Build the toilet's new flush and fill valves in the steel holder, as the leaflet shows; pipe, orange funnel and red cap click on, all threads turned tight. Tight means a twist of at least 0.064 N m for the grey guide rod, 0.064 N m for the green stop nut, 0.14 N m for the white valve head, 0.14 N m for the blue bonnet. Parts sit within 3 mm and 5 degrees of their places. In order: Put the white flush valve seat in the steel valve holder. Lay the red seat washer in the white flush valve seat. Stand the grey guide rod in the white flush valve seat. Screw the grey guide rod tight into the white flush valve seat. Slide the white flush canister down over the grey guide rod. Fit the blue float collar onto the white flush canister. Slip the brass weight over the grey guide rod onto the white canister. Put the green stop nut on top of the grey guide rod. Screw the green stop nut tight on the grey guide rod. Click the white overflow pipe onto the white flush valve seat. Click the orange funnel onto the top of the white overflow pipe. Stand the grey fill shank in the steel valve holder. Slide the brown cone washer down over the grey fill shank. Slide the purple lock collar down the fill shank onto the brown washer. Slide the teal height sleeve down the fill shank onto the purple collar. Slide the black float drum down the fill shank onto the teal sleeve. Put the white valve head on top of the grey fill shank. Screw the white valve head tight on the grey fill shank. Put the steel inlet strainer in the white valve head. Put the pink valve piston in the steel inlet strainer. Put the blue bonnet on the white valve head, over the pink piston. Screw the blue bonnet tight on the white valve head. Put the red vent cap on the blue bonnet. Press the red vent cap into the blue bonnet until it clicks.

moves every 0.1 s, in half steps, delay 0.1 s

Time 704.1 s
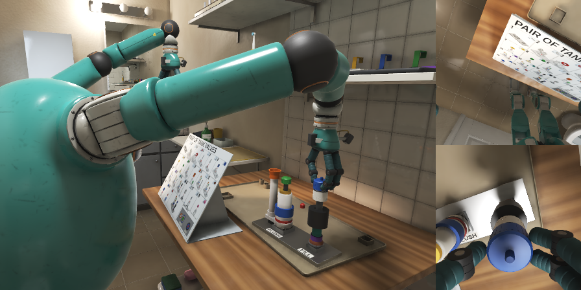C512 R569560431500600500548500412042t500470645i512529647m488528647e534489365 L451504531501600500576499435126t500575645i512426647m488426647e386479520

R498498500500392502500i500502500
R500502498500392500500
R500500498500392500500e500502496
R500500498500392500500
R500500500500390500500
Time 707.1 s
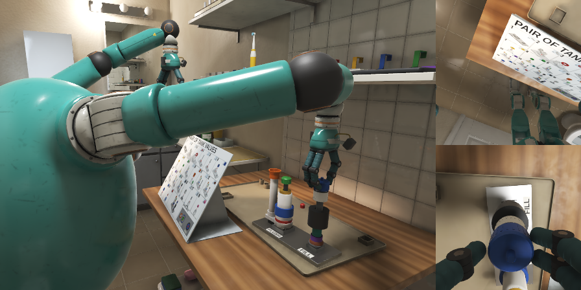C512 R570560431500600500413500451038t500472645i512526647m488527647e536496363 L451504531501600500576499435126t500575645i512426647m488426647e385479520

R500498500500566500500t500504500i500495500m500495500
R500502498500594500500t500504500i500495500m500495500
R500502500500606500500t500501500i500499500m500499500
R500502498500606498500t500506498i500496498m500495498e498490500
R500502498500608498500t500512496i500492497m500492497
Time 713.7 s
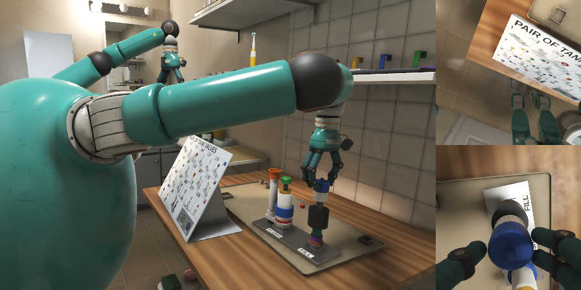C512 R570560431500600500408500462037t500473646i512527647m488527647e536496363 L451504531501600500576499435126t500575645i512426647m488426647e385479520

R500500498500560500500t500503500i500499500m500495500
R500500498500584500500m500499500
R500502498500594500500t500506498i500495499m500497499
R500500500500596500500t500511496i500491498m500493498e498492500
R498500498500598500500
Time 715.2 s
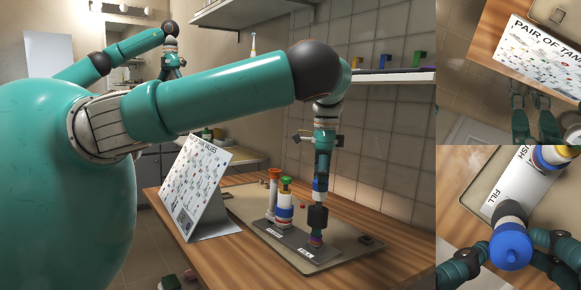C512 R569561430500600500544500590032t500477645i512526647m488524647e535492364 L451504531501600500576499435126t500575645i512426647m488426647e386479520

R500500500500548500500
R500500500500548500500
R500500500500548500500
R500500500500548500500e498492502
R498500500500548498500
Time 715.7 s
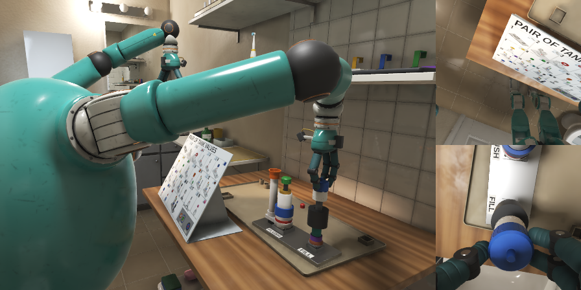C512 R569561430500600500579500561032t500477645i512526647m488524647e535492364 L451504531501600500576499435126t500575645i512426647m488426647e386479520

R498500502500548498500
R500500502500548500500
R500500502500548500500
R500500500500548500500
R500500500500548500500
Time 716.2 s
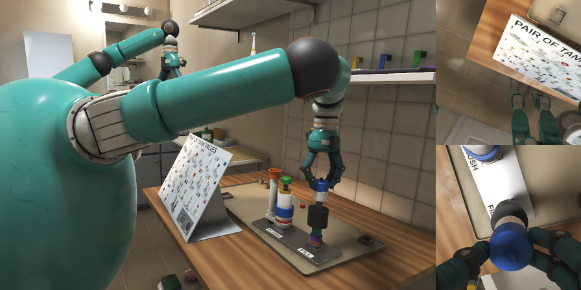C512 R569561431500600500599500515032t500477645i512526647m488524647e535491364 L451504531501600500576499435126t500575645i512426647m488426647e386479520

R500500500500548500500
R500500502500548500500e498492504
R500500502500548500500
R500500500500548500500
R500500500500548500500
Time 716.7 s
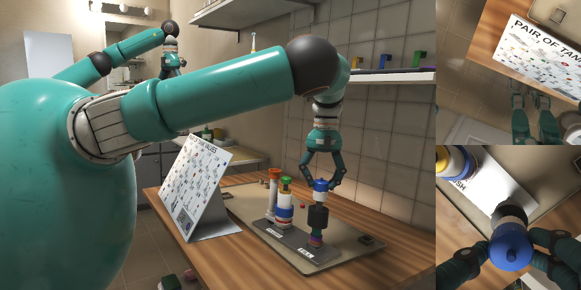C512 R569561431500600500597500474032t500477645i512526647m488524647e535490365 L451504531501600500576499435126t500575645i512426647m488426647e386479520

R500502500500548498500
R500502500500548498500
R500500500500548500500
R502500500500548500500e498492504
R502500502500548500500
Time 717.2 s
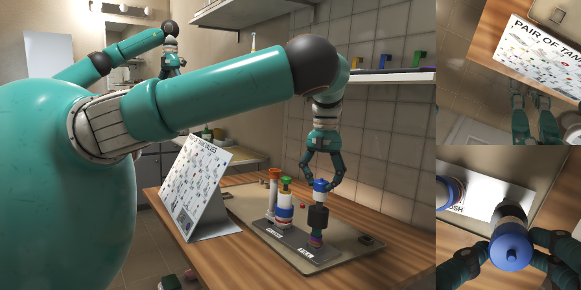C512 R569561431500600500572500430032t500477645i512526647m488524647e535489365 L451504531501600500576499435126t500575645i512426647m488426647e386479520

R500500502500548500500
R500502500500548500500
R500502500502548500500
R500500500502548500500
R500500500500548500500
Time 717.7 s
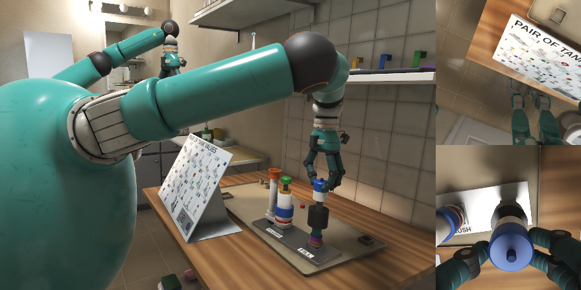C512 R569561431500600500533500406032t500477645i512526647m488524647e535489365 L451504531501600500576499435126t500575645i512426647m488426647e386479520

R502502500500548500500e498492506
R502502500500548500500
R500500500500548498500i500490498m500492498
R500502500500544500500i500490497
R500502500500528500500t500509498
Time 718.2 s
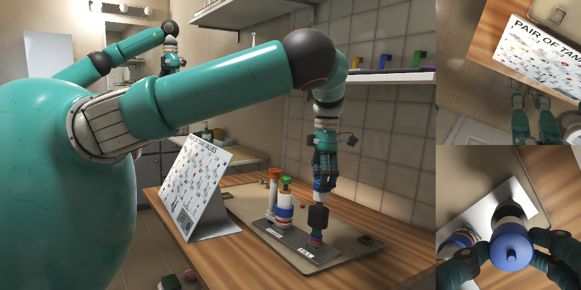C512 R569561431500600500489500401032t500476645i512526647m488524646e534488366 L451504531501600500576499435126t500575645i512426647m488426647e386479520

hold
Rt500510497
Rt500512496i500490497m500491497
Rt500510497i500492498m500493498
R500500500500498500500t500503499i500497499m500498499
R500500500500494500500t500499500i500501500m500501500
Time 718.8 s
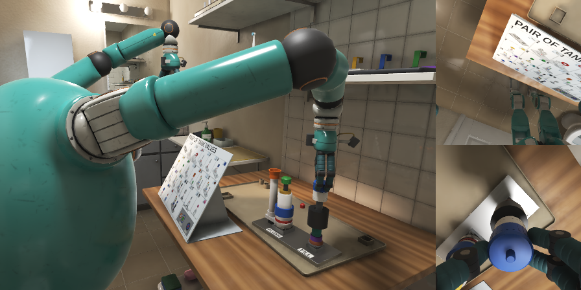C512 R569561431500600500485500401031t500476645i512525646m488524646e534488366 L451504531501600500576499435126t500575645i512426647m488426647e385479520

R500500502500484500500t500498500i500502500m500502500
R500500500500468500500t500497500i500503500m500503500
R500500500500436500500t500496500i500504500m500504500
R500502500500408502500t500494500i500505500m500505500e502504500
R500500500500396502500i500503500
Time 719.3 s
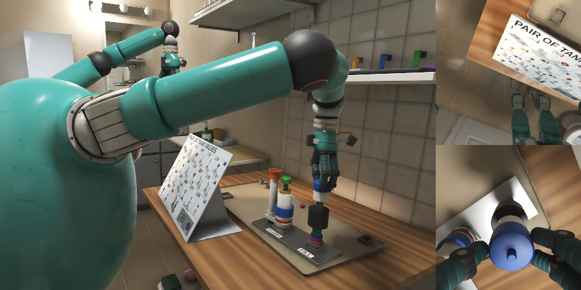C512 R569561431500600500532500405042t500471646i512530647m488529646e534489366 L451504531501600500576499435126t500575645i512426647m488426647e385479520

R500498500500392500500i500501500m500502500
R500498498500392500500t500499500i500499500
R498502498500392500500e500502498
R500502498500392500500
R500498498500392502500
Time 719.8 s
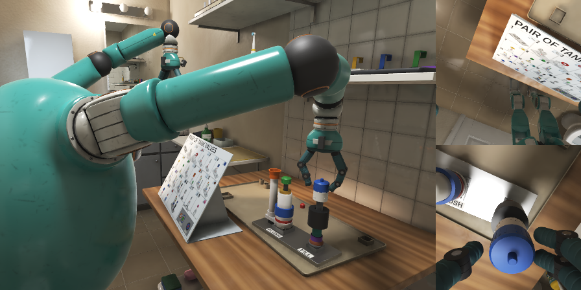C512 R569561431500600500595500468046t500468646i512531647m488531646e535490364 L451503531501600500576499435126t500575645i512426647m488426647e385479520

R500502498498392502500
R500500500500392500500
R500500498500392500500e500500498
R502500498500400500500
R500500500500438500500
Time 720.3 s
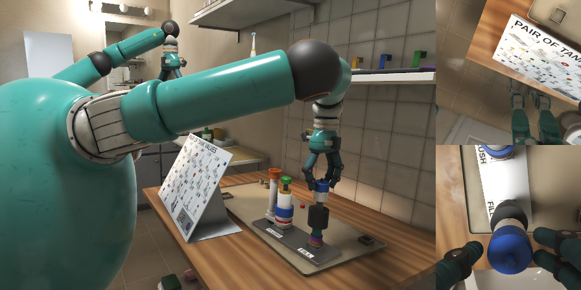C512 R569561431500600500571499570046t500468646i512531647m488531646e535492364 L451504531501600500576499435126t500575645i512426647m488426647e385479520

R500500500
R500500500500496502500
hold
hold
R500500500500504500500t500504500i500496500m500496500
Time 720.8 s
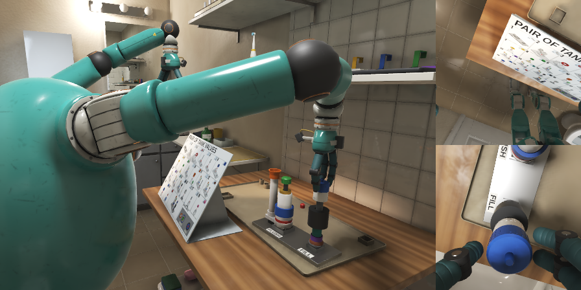C512 R569561431500600500564500577046t500468646i512531647m488531646e535492364 L451504531501600500576499435126t500575645i512426647m488426647e385479520

R500500500500510500500t500505500i500495500
R500500500500520498500t500505500i500495500m500495500
R500500500500532498500t500505500i500495500m500496500
R500500500500540500500t500505500i500495500m500496500
R500500502500544500500t500501500i500495500m500501500
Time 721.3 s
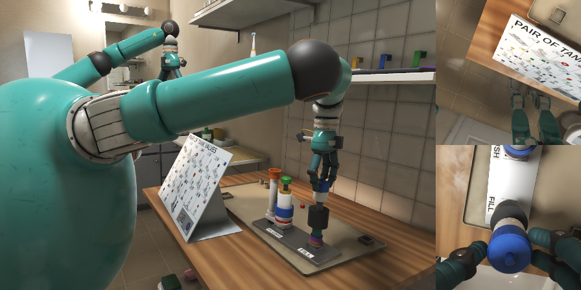C512 R569561431500600500577499564035t500474646i512525647m488526646e535492364 L451504531501600500576499435126t500575645i512426647m488426647e385479520

R500500502500546500500t500501500i500499500m500499500
R500500500500546500500t500506498i500497499m500496499
R500502500500546500500t500512496i500494498m500491498e498490504
R500502500500544500500t500515495i500492497m500488497
R500500502500544500500t500513496
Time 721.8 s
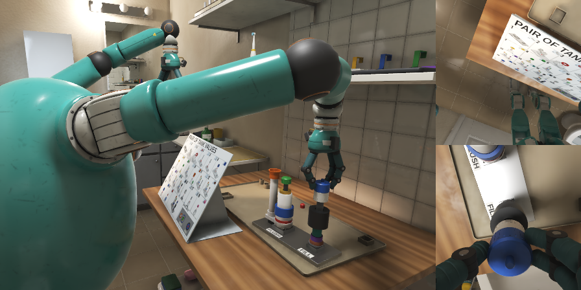C512 R569561431500600500597500525032t500476645i512522646m488526647e535491364 L452504531501600500576499435126t500575645i512426647m488426647e386479520

R500500500500546500500i500492498m500488497
R500500500500546500500
R498500500500546500500
R498500502500546500500
R500500502500546500500
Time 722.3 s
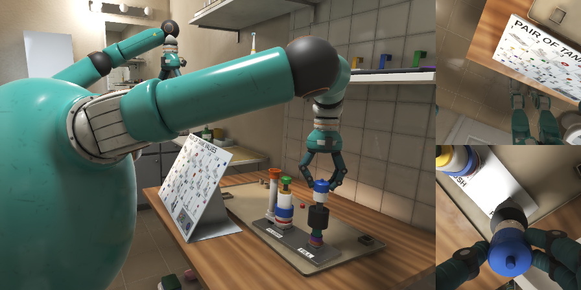C512 R569561431500600500598500482031t500476645i512522646m488526646e535491365 L451504531501600500576499435126t500575645i512426647m488426647e385479520

R502500500500546500500
R500500500500544498500
R500500500500544498500e498492502
R500500500500542500500
R500500500500528500500
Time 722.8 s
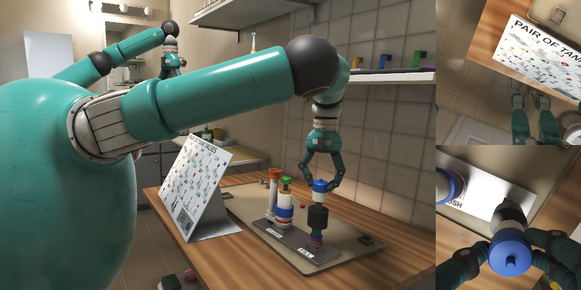C512 R569561431500600500582499442031t500476645i512522646m488526646e535490365 L451504531501600500576499435126t500575645i512426647m488426647e386479520

hold
hold
R500500500500496500500t500509498i500494499m500491498
R500500500500492500500t500503499i500498499m500497499
R500500500500484500500t500499500i500501500m500501500
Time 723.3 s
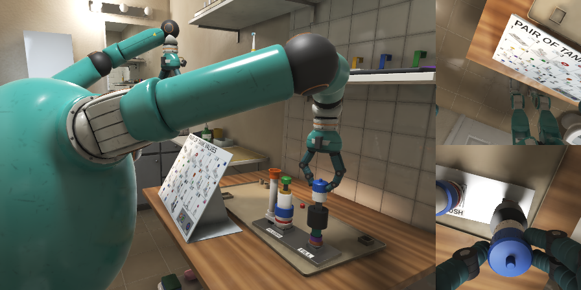C512 R569561431500600500578499437031t500476645i512522646m488526646e535490365 L451504531501600500576499435126t500575645i512426647m488426647e385479520

R500500500500470502500t500498500i500502500m500502500
R500500500500444502500t500497500i500503500m500503500
R500500500500420500500t500496500i500504500m500504500
R500502498500410500500t500495500i500506500e498500494
R500500498500408502500m500501500
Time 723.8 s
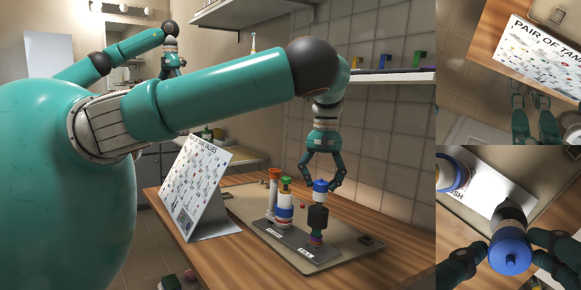C512 R569561431500600500600500491041t500470645i512527646m488530647e535491365 L451504531501600500576499435126t500575645i512426647m488426647e385479520

R500498500500408502500
R500500500500408500500i500502500
R500500498500408500500
R500500498500414502500e500500500
R500502500500446502500
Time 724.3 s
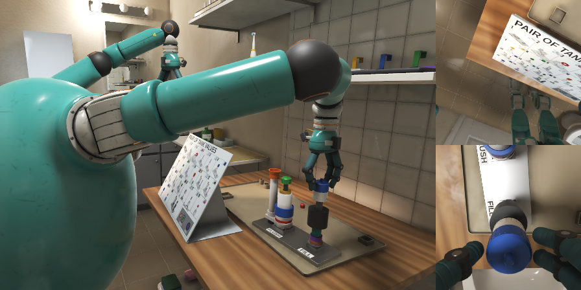C512 R569561431500600500572500569045t500468645i512530646m488531647e535492364 L451504531501600500576499435126t500575645i512426647m488426647e386479520

hold
R500500500
hold
Rt500504500i500496500m500496500
R500500500500502500500t500505500i500495500m500495500
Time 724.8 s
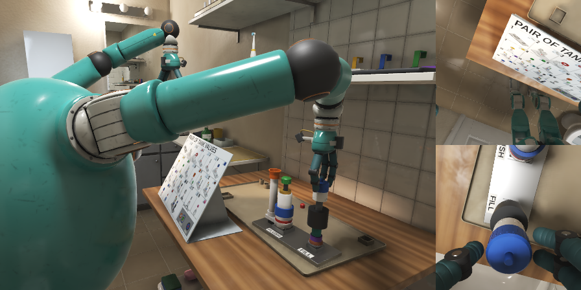C512 R569561431500600500566500575044t500469645i512530646m488530647e535492364 L451504531501600500576499435126t500575645i512426647m488426647e385479520

R500500500500508500500t500505500m500495500
R500500500500520500500t500505500i500495500m500495500
R500500500500532498500t500505500i500495500m500495500
R500500500500540498500t500499500m500498500
R500500500500544500500t500505498i500498499m500497499
